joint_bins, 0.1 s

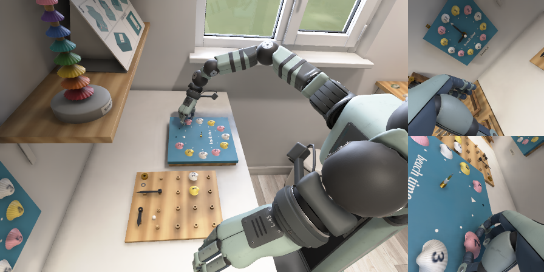R joints 122 69 31 73 30 -39 -114, 496 -472 36, 0 0 -100, 72 70 0, 18, tips 13 18 90, 15 58 92, 5 37 56, -8 35 50. L joints 151 32 56 96 67 -18 -29, 527 193 334, 0 0 -100, -100 0 0, 81, tips 13 10 103, 18 -89 104, 3 -89 105, -11 -90 102. Torso joints 672. Base. Camera 615 303 672, -19 -72 -67, -98 19 7

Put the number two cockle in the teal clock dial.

127 128 128 128 127 128 128 45 128 128 128 128 128 128 128 128 128 128 128 128 128 128 128 128 128 128 128 255 128 128 128 128 128 128 128 128 128 128 128 128 128 128 128 128
